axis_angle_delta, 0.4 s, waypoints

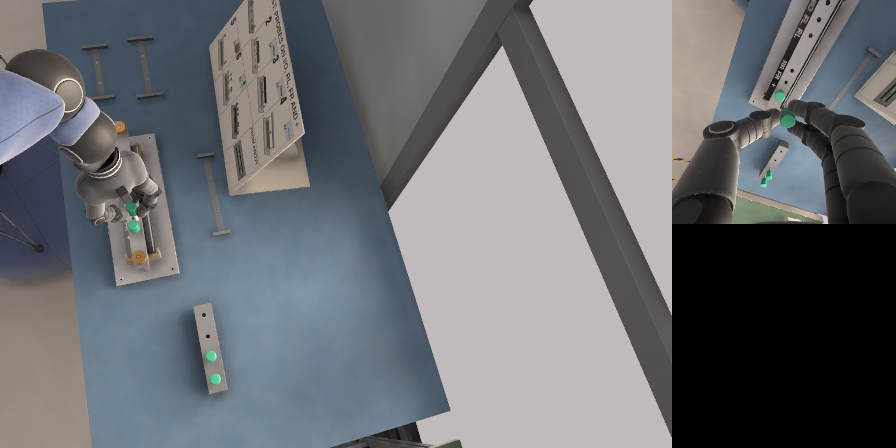R 616 -333 1054, 1 -1 -100, 73 68 0, 7, tips 0 -14 176, 15 14 177, -15 15 178. Base. Camera 876 -682 2002, 13 36 -93, 99 6 16

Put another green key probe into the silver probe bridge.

position: -1.6 2.1 -2.2; rotation: 0.64 0.45 0.63 0.7; gripper: 0.0; thumb: 0.0 0.9 -0.4; index: 0.0 -0.6 -0.2; middle: 0.0 -0.9 -0.3
base: 0.0 0.0 0.0
